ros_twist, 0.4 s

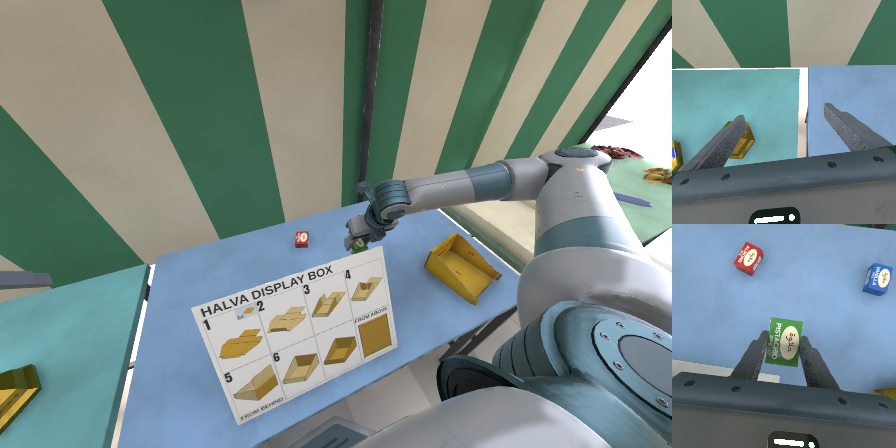R 532 -321 145, 41 4 -91, -7 -99 -8, 50. L 584 404 313, 64 7 -76, 11 -99 0, 128. Base. Head -27 42. Camera 129 -38 669, 66 -34 -67, -46 -89 0

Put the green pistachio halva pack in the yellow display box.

right_twist: {linear: {x: -0.077, y: -0.144, z: -0.001}, angular: {x: 0.03, y: -0.01, z: 0.07}}
right_gripper: {position: 0.045}
left_twist: {linear: {x: 0.000, y: 0.000, z: 0.000}, angular: {x: 0.00, y: 0.00, z: 0.00}}
left_gripper: {position: 0.128}
cmd_vel: {linear: {x: 0.000, y: 0.000}, angular: {z: 0.000}}
head: {pan: 0.00, tilt: 0.00}
